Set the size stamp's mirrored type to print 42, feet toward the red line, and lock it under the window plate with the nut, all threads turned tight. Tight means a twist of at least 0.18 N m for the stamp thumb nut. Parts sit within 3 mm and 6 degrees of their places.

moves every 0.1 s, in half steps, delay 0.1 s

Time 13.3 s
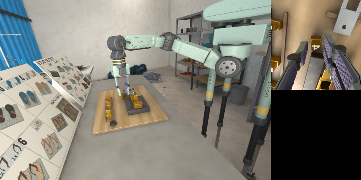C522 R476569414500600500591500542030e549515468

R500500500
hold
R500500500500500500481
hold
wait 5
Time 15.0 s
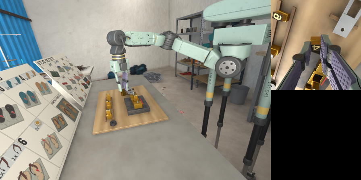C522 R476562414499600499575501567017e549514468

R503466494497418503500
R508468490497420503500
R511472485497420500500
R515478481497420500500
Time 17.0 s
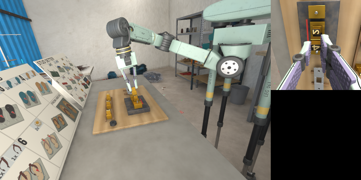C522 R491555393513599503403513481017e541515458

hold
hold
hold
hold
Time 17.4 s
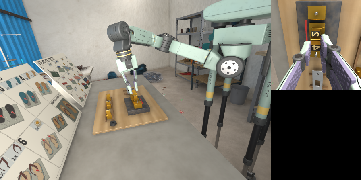C522 R491558393513599503403513480017e541516459

R500500500
R501504501
R501508501
R500510500
R500510497
R500508497500498500500
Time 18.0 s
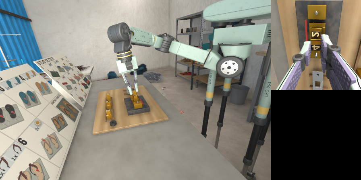C522 R491559393513599503403513480017e541517459

R500508497
R499508499
R499508499
R500508500498500504500
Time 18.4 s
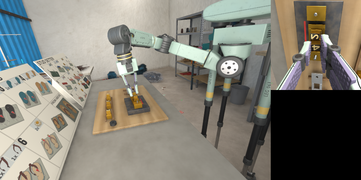C522 R491561393513599503403513479017e541518459

R503508500497500511500
R504508502497500514500
R506508503497500514500
R506508500497500511500
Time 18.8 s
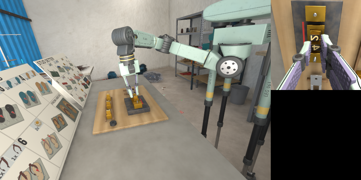C522 R492563393505600501402505479017e543518464

R504506502497500508500
R503502500498500504500
hold
hold
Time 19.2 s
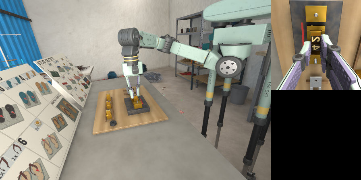C522 R493564393500600500402500479017e545518466

hold
R500502500500500500532
hold
hold
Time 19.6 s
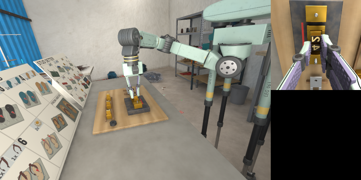C522 R493564393500600500402500479021e545519466

hold
hold
hold
hold
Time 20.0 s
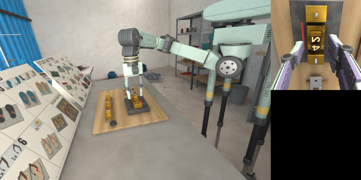C522 R493564393500600500402500479049e545519466

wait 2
R500498500
R500496500
R498486504
R497472511
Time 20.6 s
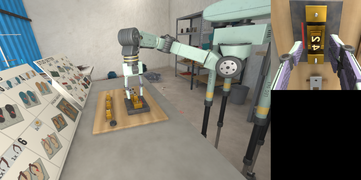C522 R493563394500600500402500479049e545518466

R493470536
R486480567
R479490590
R477496597
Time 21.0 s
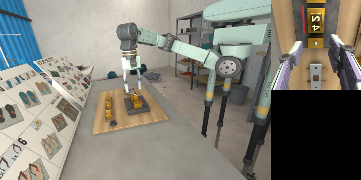C522 R491559403500600500402500479049e548517469

R477500599
R477502597
R477508597
R480516588
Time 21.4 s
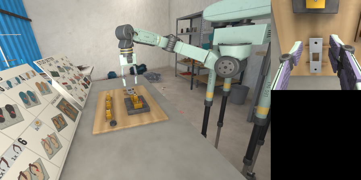C522 R486558424500600499402500479049e555519477

R483528573
R488538546
R495540524
R498532510
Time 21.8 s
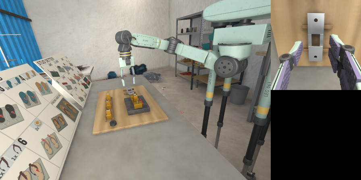C522 R483565438500600499402500479049e559523482

R500518500
hold
hold
hold
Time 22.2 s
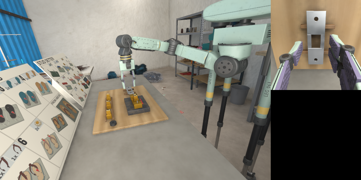C522 R483568438500600500402500479049e559526483

R500518500
R499534501
R499536501
R499524499
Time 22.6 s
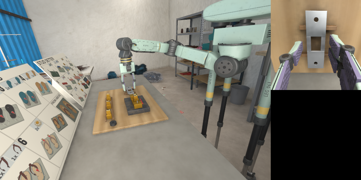C522 R483573438500600500402500479049e559527484

R501512499
R500504500
hold
R500500500
R500500500500500500481
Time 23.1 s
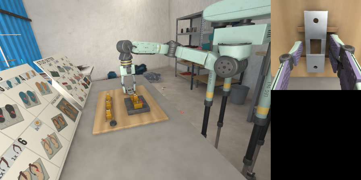C522 R483575438500600500402500479049e559529484

hold
hold
hold
hold
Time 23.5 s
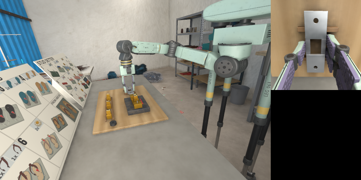C522 R483575438500600500402500479036e559529484

hold
R500496500500500500493
R500474500500500500504
R502450496
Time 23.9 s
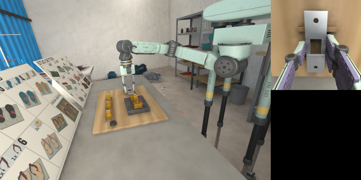C522 R483573438500600500402500479035e559528484

R505432476
R511430452
R518448424
R523472403
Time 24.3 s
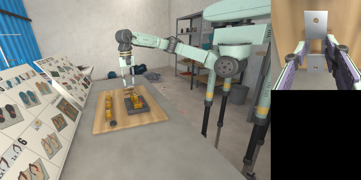C522 R485560429500600500402499479035e557521480

R525492394
R525498391
R523502401
R521502405
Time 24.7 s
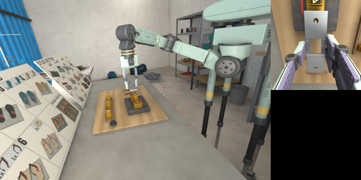C522 R489559409500600500402500479035e551518473

R518504419
R516506434
R510508458
R505510476
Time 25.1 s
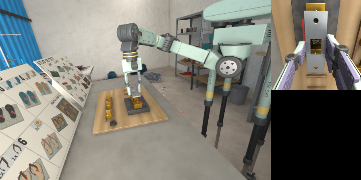C522 R493560393500600500402500479035e545517465

R502508490
hold
hold
hold
R500500500500502500500
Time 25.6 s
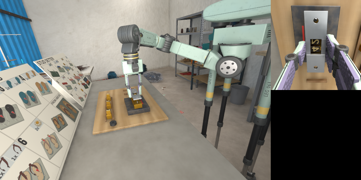C522 R493561391500600500402500479035e544517464

hold
R501502501
R501504501
R500506503
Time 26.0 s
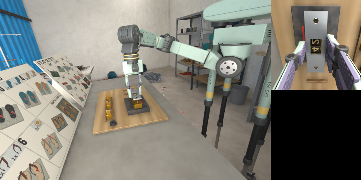C522 R493562391500600500402500480035e544517464

R499508501
R500508500
R500510500
R500510500
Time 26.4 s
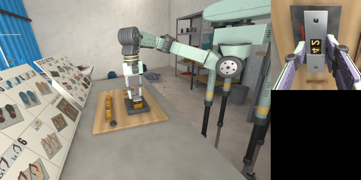C522 R493564391500600500402500480035e544518465

R500510500
R500510500
R500512500
R500510500
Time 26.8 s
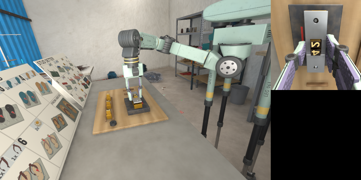C522 R493566392500600500402500480035e544520465

R500506500
R500504500
hold
R500502500
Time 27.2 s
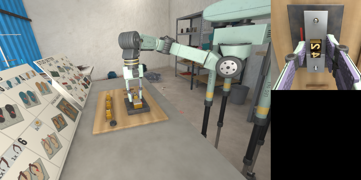C522 R493567391500600500402500480035e544520465

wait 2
R500502500500500500510
R500502500500500500504
R500490500
R500466500
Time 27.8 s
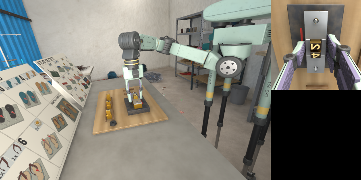C522 R493567391500600500402500480039e544520465

R489454485500498500500
R474460459500494500500
R459476434501490499500
R450490421500488500500
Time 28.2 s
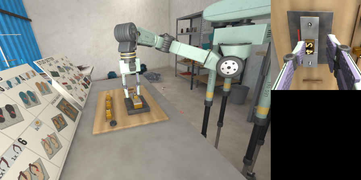C522 R488559384501600500403500476039e539516456

R447498418500488500500
R446502417501488501500
R447508418500486503500
R451520423500488503500
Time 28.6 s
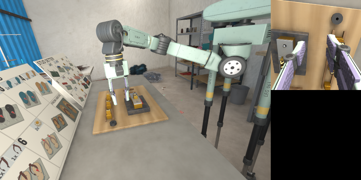C522 R476559367501600500406501467039e531517436

R462532443500490503500
R475542463500492503500
R487542482499494501500
R496534493
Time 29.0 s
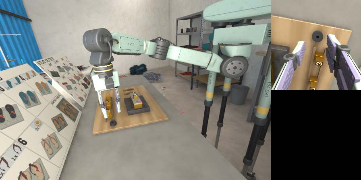C522 R471565358501600501407501462039e528520426

R499522499
hold
hold
hold
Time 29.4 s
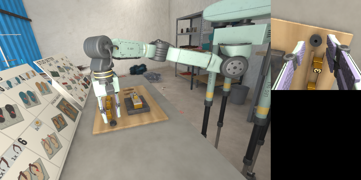C522 R470569358500600500408500461039e527523426

R500518500500504500500
R500534497500508500500
R499538499
R500524500
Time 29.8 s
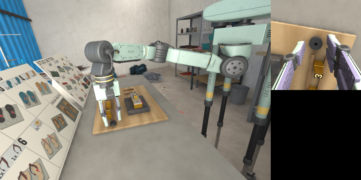C522 R470575358501600500406500465039e527525427

R501512501
R500504500
hold
hold
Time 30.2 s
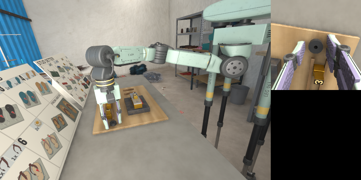C522 R470576358500600500406500465039e527526428

R500500500500500500483
hold
hold
hold
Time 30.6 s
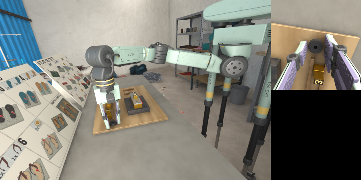C522 R470576358500600500406500465026e527526428

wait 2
R500496500500500500496
R500478500
R501454501
R505432509500496500500
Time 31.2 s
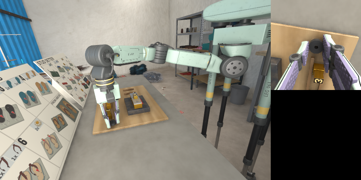C522 R470573358500600500406500465025e527524427

R510422520500492500500
R520438549500488500500
R531460575500486500500
R538480592500484500500
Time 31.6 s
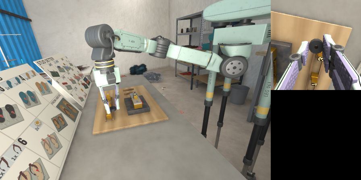C522 R474560365500600500409500458025e531518436

R541494592501486499500
R541500592500486497500
R541502592500486497500
R538504590500486497500
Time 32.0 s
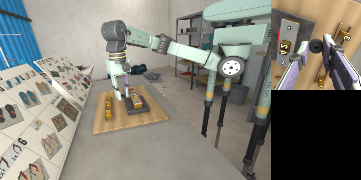C522 R482558384499600500414499449025e539518456

R533504578501488499500
R528508566501490499500
R522510551500492497500
R513514532500494497500
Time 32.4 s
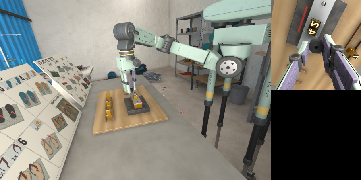C522 R489559400499600500418499442025e546520468

R506514516
R503510506
hold
hold
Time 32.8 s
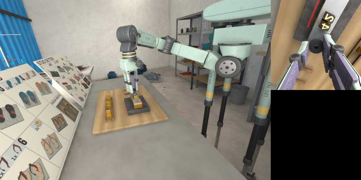C522 R491561403500600500420500440025e547521470

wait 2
R500502503
R500504503
R501506501
R500506500
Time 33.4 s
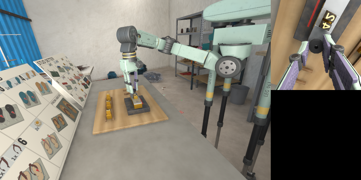C522 R491562403500600500420500441025e547521470

R500508500
R500508500
R500506500
R500504500
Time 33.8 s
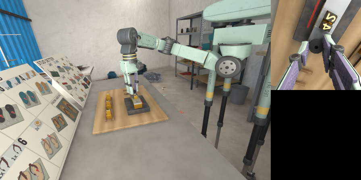C522 R491563403500600500420500441025e547522471

hold
hold
R500502500500548500500
R501502499500598500500
R501502499501620499500
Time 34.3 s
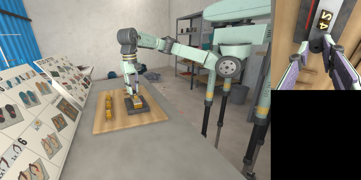C522 R491563403500600500404500471025e548520471

R501502499501624499500
R500502500500622500500
R500502500501622501500
R500502500501622501500e504486496
